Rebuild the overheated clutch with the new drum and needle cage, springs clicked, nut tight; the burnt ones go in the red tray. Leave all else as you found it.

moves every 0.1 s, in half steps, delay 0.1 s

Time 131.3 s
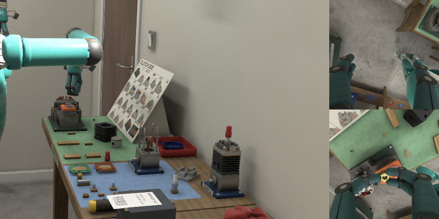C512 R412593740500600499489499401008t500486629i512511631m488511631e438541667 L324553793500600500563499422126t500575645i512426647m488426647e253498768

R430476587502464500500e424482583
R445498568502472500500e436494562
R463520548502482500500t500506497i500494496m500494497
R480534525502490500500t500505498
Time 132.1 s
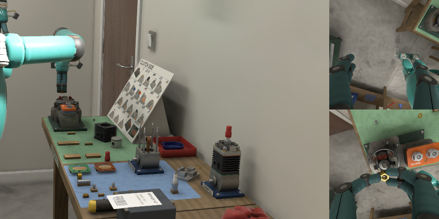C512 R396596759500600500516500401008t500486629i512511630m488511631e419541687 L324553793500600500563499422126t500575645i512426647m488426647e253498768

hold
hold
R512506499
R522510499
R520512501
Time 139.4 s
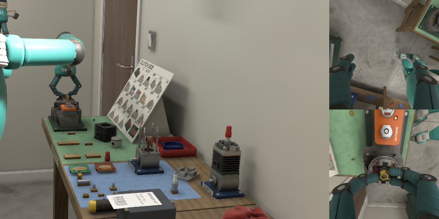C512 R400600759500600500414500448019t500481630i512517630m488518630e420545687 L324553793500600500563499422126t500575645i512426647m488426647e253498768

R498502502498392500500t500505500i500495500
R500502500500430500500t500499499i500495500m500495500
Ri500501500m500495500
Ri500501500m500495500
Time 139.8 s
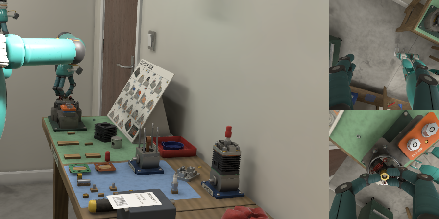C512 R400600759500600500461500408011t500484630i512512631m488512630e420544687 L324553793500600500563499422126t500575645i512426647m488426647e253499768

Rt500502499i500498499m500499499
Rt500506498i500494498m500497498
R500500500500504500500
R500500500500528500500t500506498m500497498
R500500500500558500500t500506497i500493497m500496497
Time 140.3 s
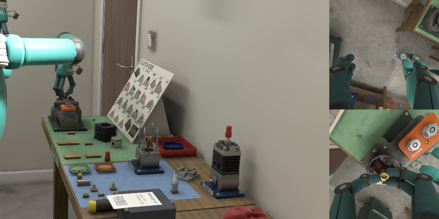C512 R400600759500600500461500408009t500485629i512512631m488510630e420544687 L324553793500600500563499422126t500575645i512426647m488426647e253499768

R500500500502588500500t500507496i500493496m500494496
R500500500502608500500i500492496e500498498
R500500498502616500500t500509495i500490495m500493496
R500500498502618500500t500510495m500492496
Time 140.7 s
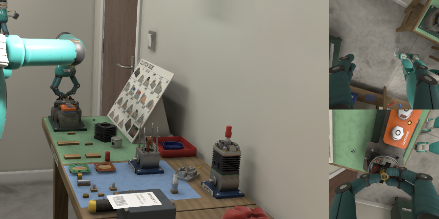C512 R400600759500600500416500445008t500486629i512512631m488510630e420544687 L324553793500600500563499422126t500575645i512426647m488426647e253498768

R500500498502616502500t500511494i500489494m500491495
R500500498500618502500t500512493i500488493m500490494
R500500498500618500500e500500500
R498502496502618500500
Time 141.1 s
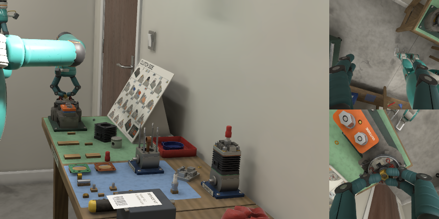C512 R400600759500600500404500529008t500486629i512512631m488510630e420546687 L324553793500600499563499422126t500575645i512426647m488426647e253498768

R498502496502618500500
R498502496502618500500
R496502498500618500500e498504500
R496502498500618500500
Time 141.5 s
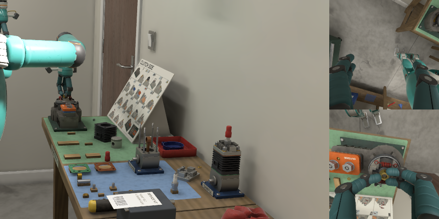C512 R400600759500600500460500592008t500486629i512512631m488510630e420547687 L324553793500600500563499422126t500575645i512426647m488426647e253499768

R496502498502616500500
R496502498502616500500
R496502498502616502500e498506500
R494502498502616502500
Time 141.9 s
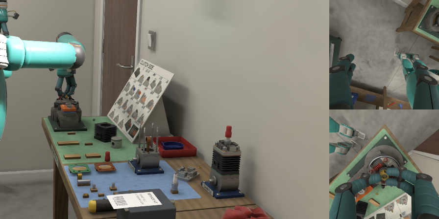C512 R400600758501600500545500589008t500486629i512512631m488510630e420548687 L324553793500600499563499422126t500575645i512426647m488426647e253499768

R494502500502618500500
R496502500500618500500
R496502500500616500500
R496502500502618500500e498508502
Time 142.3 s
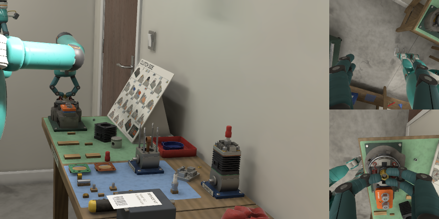C512 R400600758500600500597500524008t500486629i512512631m488510630e419550687 L324553793500600499563499422126t500575645i512426647m488426647e253498768

R496502500502616500500
R496502502502614502500
R496502502502598502500
R496502500502578500500
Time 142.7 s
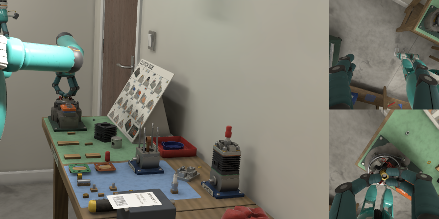C512 R400600759500600500582500442008t500486629i512512631m488510630e418552687 L324553793500600500563499422126t500575645i512426647m488426647e253498768

R496502500500544500500e500500500
hold
R496502500500502500500
hold
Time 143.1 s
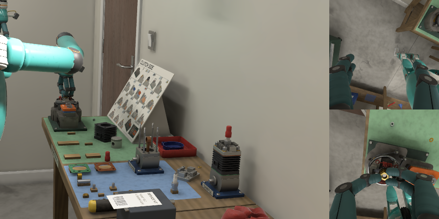C512 R400600759500600500555500417008t500486629i512512631m488510630e418552687 L324553793500600500563499422126t500575645i512426647m488426647e253498768

hold
R496500500t500508495i500490494m500493496
R496500500500496500500t500503499i500496499m500497499
R498498500500492500500t500499500i500501500m500501500
R498498500500480500500t500498500i500502500m500502500
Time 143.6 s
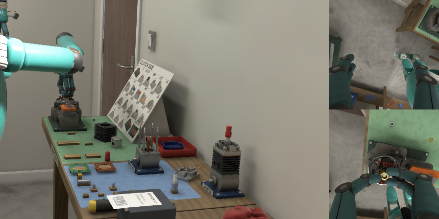C512 R400600759501600500555500417008t500486629i512512631m488510630e418552687 L324553793500600500563499422126t500575645i512426647m488426647e253498768

R498498500500444500500t500496500i500504500m500504500
R498498500498406500500t500495500i500504500m500505500
R500500500498386500500t500497500i500504500
R500500500498382500500m500504500
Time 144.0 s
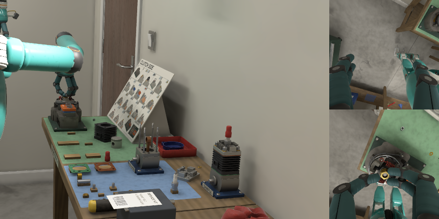C512 R399600759501600500583499444015t500482629i512516632m488513631e418551687 L324553793500600500563499422126t500575645i512426647m488426647e253498768

R500500500498382500500i500501499e506486498
R498500498498384500500
R500500498498382500500
R500500500498382502500
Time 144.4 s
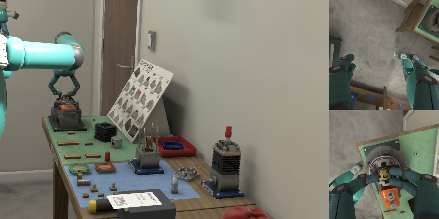C512 R399600758501600500596499527020t500481629i512518631m488517631e419549687 L324553793500600500563499422126t500575645i512426647m488426647e253499768

R502500500498384500500
R502500498498384500500
R502500498498382500500e504488496
R502500500498384500500
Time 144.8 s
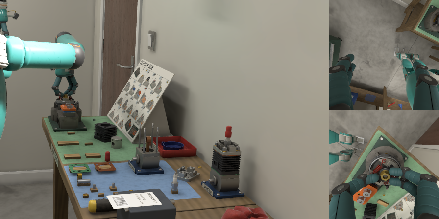C512 R399600758500600500541500591020t500481629i512518631m488517631e420548687 L324553793500600500563499422126t500575645i512426647m488426647e253499768

R502500500500384500500
R500502500498384500500
R500500500498382500500
R500498500498382500500e500488500
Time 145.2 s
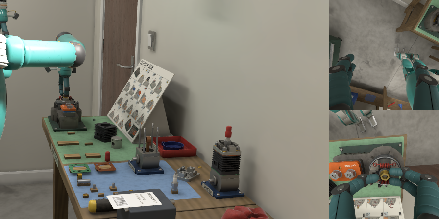C512 R400600758500600500459500591020t500481629i512518631m488517631e420547687 L324553793500600500563499422126t500575645i512426647m488426647e253498768

R502500500498384500500
R502500502498382500500
R500502502498382500500
R500500502498384500500
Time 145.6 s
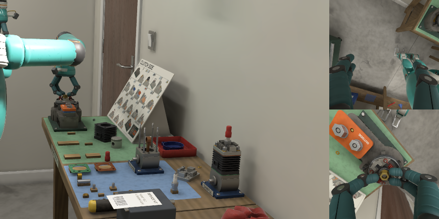C512 R400600758500600500404500527020t500481629i512518631m488517631e420545687 L324553793500600500563499422126t500575645i512426647m488426647e253498768

R500500502498382500500
R500500502500382500500t500505501i500496500m500496500e502490500
R500500502500384500500i500495500m500495500
R500500500498390498500t500505500i500495500m500495500
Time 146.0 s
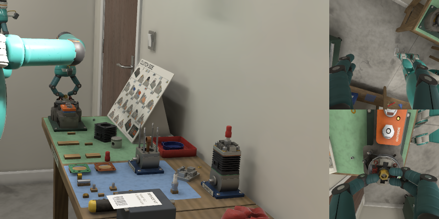C512 R400600759500600500417500444018t500482629i512517631m488517631e420544687 L324553793500600500563499422126t500575645i512426647m488426647e253498768

R498502500498430500500t500499500i500495500m500495500
R498502500500474500500i500495500m500495500
Ri500499500m500495500
Ri500501500m500495500
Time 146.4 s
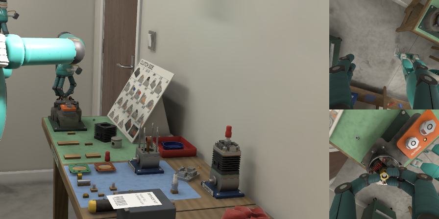C512 R400600759500600500456500410011t500484630i512512631m488511631e420544687 L324553793500600500563499422126t500575645i512426647m488426647e253498768

Rt500501500i500499500m500497500
R500500502500506500500t500506498i500495498m500497498
R502500500500530500500t500510495i500491496m500494496
R502502500500558500500t500513492i500488493m500490493
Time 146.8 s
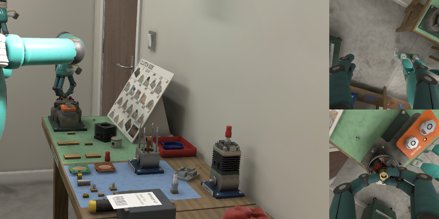C512 R399600759500600500455500411009t500484630i512512631m488508631e420544687 L324553793500600500563499422126t500575645i512426647m488426647e253498768

R502502500502586500500
R502500500502606500500t500509495i500490495m500491495e502500498
R502500498502614500500m500492495
R502500498502616500500t500510495i500489495m500491494
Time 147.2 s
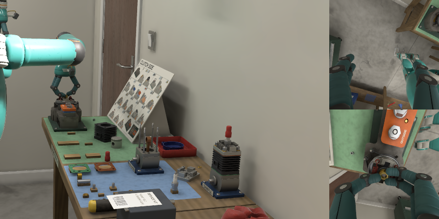C512 R400600759500600500413500450008t500485629i512512631m488508631e420544687 L324553793500600500563499422126t500575645i512426647m488426647e253498768

R502502498502616500500t500511494i500488494m500490493
R500502496500616500500t500512493i500487493m500489492e500502500
R500502496500618502500
R498502496502616502500
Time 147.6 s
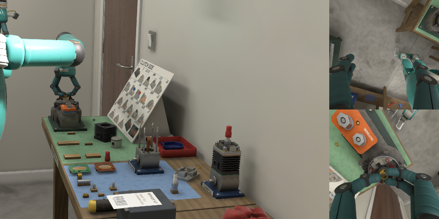C512 R400600759500600500405500532008t500485629i512511631m488508631e420545687 L324553793500600500563499422126t500575645i512426647m488426647e253499768

R498502496502614500500
R498502496502616500500e500504498
R496502496500616500500
R496502496500616500500
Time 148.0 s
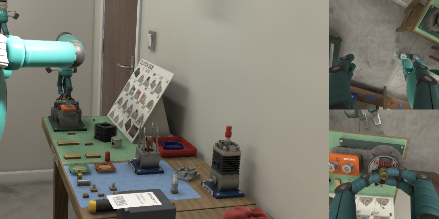C512 R400600759500600500463500593008t500485629i512512631m488508631e420546687 L324553793500600499563499422126t500575645i512426647m488426647e253498768

R494502496502616500500
R494502498502616500500e502506500
R494502498502616502500
R494502498502616502500
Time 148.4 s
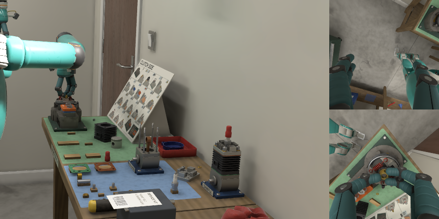C512 R400600759501600500546499589008t500486629i512512631m488509631e420548687 L324553793500600500563499422126t500575645i512426647m488426647e253498768

R494502500500616502500
R494502500500614500500
R494502500502616500500e496506502
R494502502502616500500
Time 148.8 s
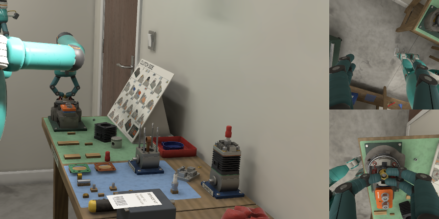C512 R400600758500600500597500524008t500486629i512512631m488509631e419550687 L324553793500600500563499422126t500575645i512426647m488426647e253499768

R496502502502616502500
R496502502502614502500
R496502502500596500500e496506502
R496502502500576500500
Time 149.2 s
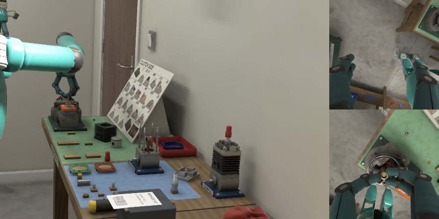C512 R400600759500600500582500443008t500486629i512511631m488509631e418552687 L324553793500600500563499422126t500575645i512426647m488426647e253498768

R496502502500544502500
hold
hold
hold
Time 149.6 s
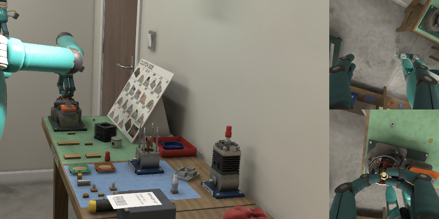C512 R400600759501600500557499417008t500486629i512511631m488509631e418552687 L324553793500600500563499422126t500575645i512426647m488426647e253499768

Rt500506497i500493497m500494496
R496500502502498500500t500499500i500499500m500499500
R498500502500492500500t500498500i500501500m500502500
R498498502500482502500t500497500i500503500m500503500
R498498502500444502500t500496500i500504500m500504500
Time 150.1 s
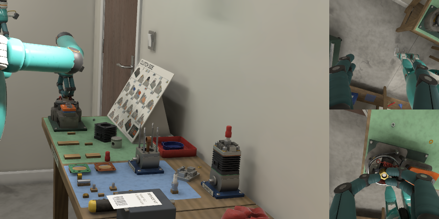C512 R400600759501600500560499420010t500484629i512512632m488510632e418552687 L324553793500600500563499422126t500575645i512426647m488426647e253499768

R498500500500406500500t500496500i500505499m500509499
R500500500498388500500t500498500i500504499m500509499
R500500500498382500500i500502499e502484500
R498500500498382500500t500501500m500502500
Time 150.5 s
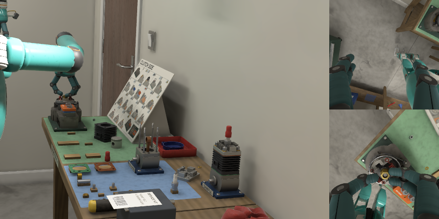C512 R399600759500600500597500475020t500481629i512517631m488518631e418551687 L324553793500600500563499422126t500575645i512426647m488426647e253499768

R500500498498382500500m500499500
R500502498498382500500
R500500498500384500500
R500500498498384500500m500499500
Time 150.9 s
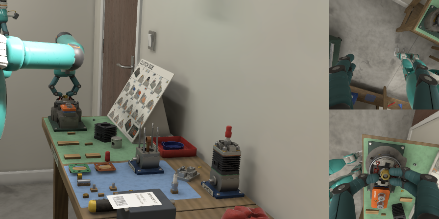C512 R399600758500600500582500558020t500481629i512518630m488518631e419549687 L324553793500600500563499422126t500575645i512426647m488426647e253498768

R502500498498384500500e504486498
R502500500498382500500
R502498500498382500500
R500500500498382500500
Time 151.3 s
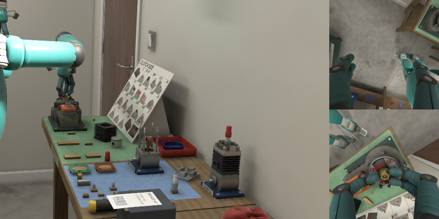C512 R399600758500600500509500600019t500481629i512518630m488518631e420547687 L324553793500600500563499422126t500575645i512426647m488426647e253498768

R502500500498384500500
R502500500498384500500
R502500500498384500500e504490500
R500500500498384500500
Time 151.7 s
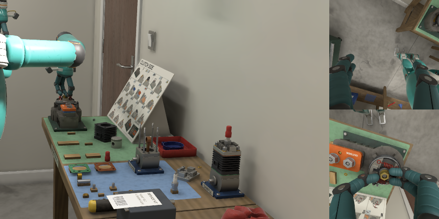C512 R400600758500600500430500572019t500481629i512518630m488518631e420546687 L324553793500600500563499422126t500575645i512426647m488426647e253498768

R500500500498382500500
R502498502500382500500
R502500502500384500500
R500502502498382500500e498492500
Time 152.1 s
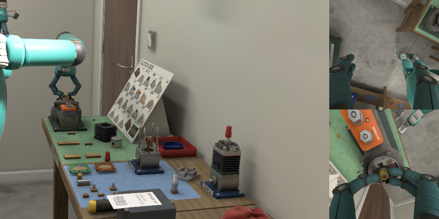C512 R400600758500600500400500494019t500481629i512518630m488518631e420545687 L324553793500600500563499422126t500575645i512426647m488426647e253499769

R500502502498382500500t500504500i500496500m500496500
R498502502498382500500t500505500i500495500m500495500
R498504500498392500500m500495500
R500502500500430500500t500499500i500495500m500495500
